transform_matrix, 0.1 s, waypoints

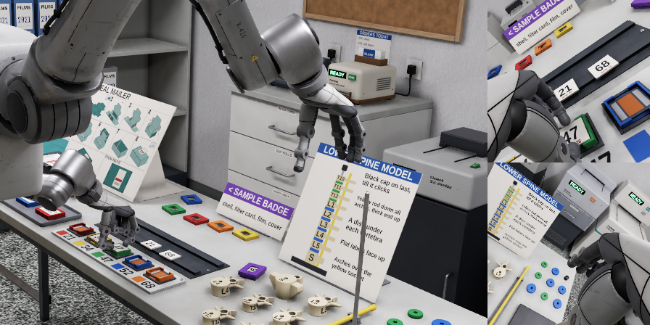R 487 -427 401, 0 0 -100, 100 0 0, 104, tips 9 -10 133, 25 112 135, 7 113 135, -11 113 131. L 458 190 23, -1 -7 -100, -100 -3 1, 14, tips 16 -29 123, 18 -71 124, 7 -49 68, -11 -47 61. Base. Camera -470 -1332 782, 62 73 -29, 77 -64 5
right matrix: -0.001 1.000 -0.003 0.487 1.000 0.001 0.002 -0.427 0.002 -0.003 -1.000 0.401; gripper: 0.104; thumb: 0.009 -0.010 0.133; index: 0.025 0.112 0.135; middle: 0.007 0.113 0.135; ring: -0.011 0.113 0.131
left matrix: 0.031 -0.999 -0.012 0.458 -0.997 -0.030 -0.071 0.190 0.070 0.014 -0.997 0.023; gripper: 0.014; thumb: 0.016 -0.029 0.123; index: 0.018 -0.071 0.124; middle: 0.007 -0.049 0.068; ring: -0.011 -0.047 0.061
base: 0.000 0.000 0.000

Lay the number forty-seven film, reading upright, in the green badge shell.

right matrix: -0.001 1.000 -0.001 0.487 1.000 0.001 0.002 -0.427 0.002 -0.001 -1.000 0.400
left matrix: 0.029 -0.999 0.026 0.458 -0.997 -0.030 -0.072 0.189 0.073 -0.024 -0.997 0.021; gripper: 0.000; thumb: 0.017 -0.038 0.120; index: 0.019 -0.063 0.121
